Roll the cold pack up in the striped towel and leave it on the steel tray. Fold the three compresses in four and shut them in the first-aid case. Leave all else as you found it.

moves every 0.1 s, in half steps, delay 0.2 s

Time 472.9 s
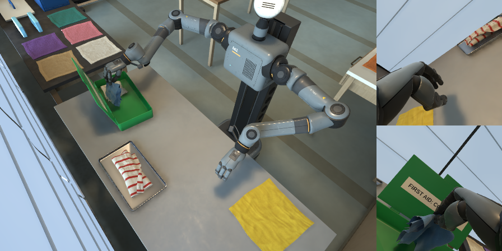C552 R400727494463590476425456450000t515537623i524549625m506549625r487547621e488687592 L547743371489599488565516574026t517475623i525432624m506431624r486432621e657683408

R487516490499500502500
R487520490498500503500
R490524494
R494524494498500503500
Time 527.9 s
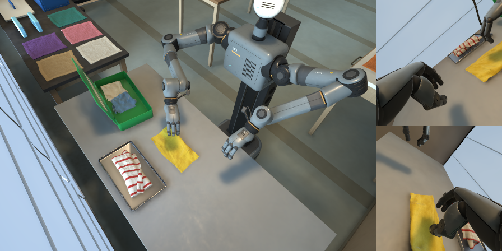C552 R491744430500600491516491402045t517516624i526577624m506578625r485578621e481697547 L554729390484598487576521561026t517474623i525432624m506432624r486432621e664652423

R498514480503470502500 L500500500
R498516480506472501500
R499516478506472501500
R499520478503472502500
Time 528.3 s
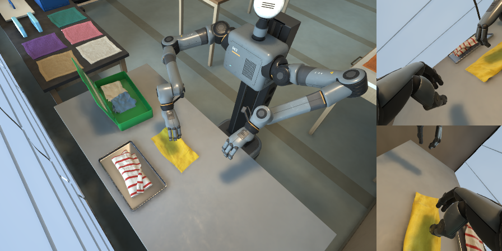C552 R491748426501600495537495407045t517516624i526577624m506578625r485578621e482697538 L554729390484598487576521561026t517474623i525432624m506432624r486432621e664652423

R499530478503472502500
R498538480503474502500 L500500500
R498548483503476502500
R498554487503480502500
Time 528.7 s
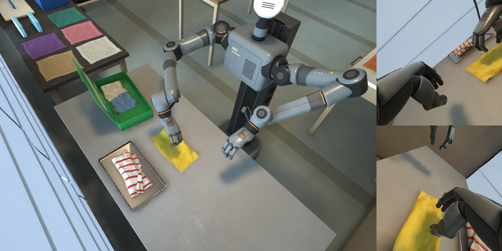C552 R491753421501600499556498417045t517516624i526577624m506578625r485578621e487700527 L554729390484598487576521561026t517474623i525432624m506432624r486432621e664652423

R500550493502488501500
R499542497
R499532502499500502500
R499524502e503504499
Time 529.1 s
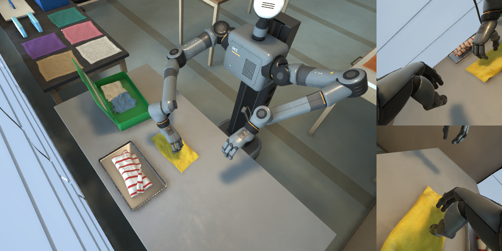C552 R490764419500600501566500425045t517516624i526577624m506578625r485578621e491704521 L554729390484598487576521561026t517474623i525432624m506432624r486432621e664652423

R500516500
R500510500
hold
hold
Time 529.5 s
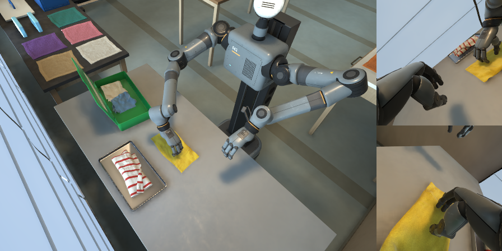C552 R490769419499600500566500424045t517516624i526577624m506578625r485578621e492705520 L554729390484598487576521561026t517474623i525432624m506432624r486432621e664652422

hold
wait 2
R500502500
R500508500
R500510500
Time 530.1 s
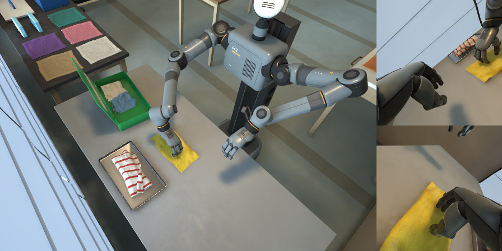C552 R490769419499600500565500424045t517516624i526577624m506578625r485578621e492705520 L554729390484598487576521561026t517474623i525432624m506432624r486432621e664652422

R500510500
R500510500
R500510500
R499512502
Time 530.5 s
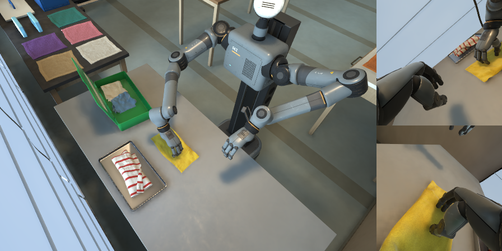C552 R490771419499600500565500424045t517516624i526577624m506578624r485578621e493706520 L554729390484598487576521561026t517474623i525432624m506432624r486432621e664652422

Rm500501500
R499510502i500501501
hold
Rt499500500i500502501
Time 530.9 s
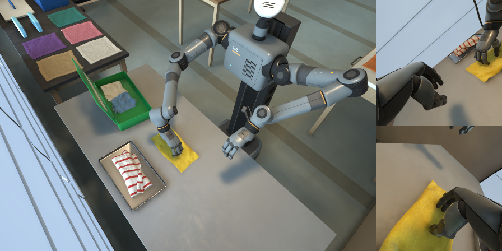C552 R490771419499600500565500424046t517515624i526577625m506578624r485578621e493706520 L555729390484598487576521561026t517474623i525432624m506432624r486432621e664652422

hold
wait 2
Rt500501500i500503500
R499512502501500498500
R499512502499500497500
